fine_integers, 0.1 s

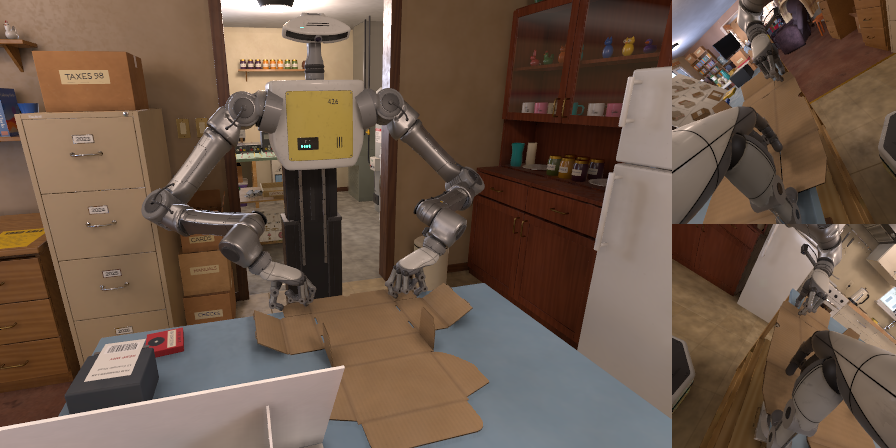R 451 -159 7, 2 10 -99, 18 98 10, 34, tips 14 14 122, 17 82 123, 7 47 80, -11 43 71. L 482 148 8, 2 -9 -100, -16 98 -9, 35, tips 13 -13 123, 17 -82 123, 6 -47 80, -11 -43 72. Base. Camera 1384 -277 542, -92 24 -31, 25 97 -2
45140,-15889,702,2840,31121,1628,3406,1378,1447,12198,1653,8220,12311,697,4725,8002,-1079,4350,7141,48175,14832,815,-2600,31153,-1472,3522,1348,-1301,12263,1660,-8174,12324,644,-4713,8050,-1065,-4347,7150,0,0,0

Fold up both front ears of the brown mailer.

45160,-15582,1809,2842,31125,1696,1991,1476,2239,12206,1653,8231,12315,648,4724,8010,-1079,4348,7099,48197,14415,1718,-2593,31164,-1640,1983,1548,-2501,12263,1650,-8219,12282,692,-4698,8047,-1064,-4345,7113,4,-5,-2
